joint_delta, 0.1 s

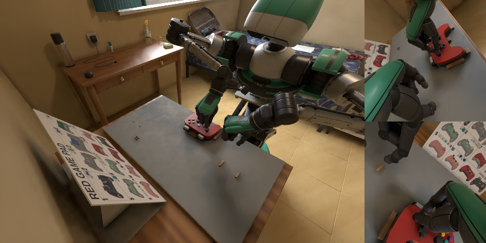R joints 136 40 -114 131 66 -74 97, 469 -62 81, 0 0 -100, 100 -2 0, 0, tips 14 43 125, 17 53 126, 7 44 67, -10 42 59, -22 40 53. L joints 104 50 -78 106 108 -67 -27, 505 73 117, 0 0 -100, -15 99 0, 17, tips 15 -25 124, 16 -70 125, 6 -44 74, -10 -41 66, -21 -40 60. Torso joints 133. Base. Camera 913 213 564, -54 -52 -67, -68 73 -2

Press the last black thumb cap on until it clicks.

R500499501499502499499500t501507498i501494498m500500500r500500500l501501500 L499500499500500501500501t500500500i500500500m500500500l500500500 B500500500
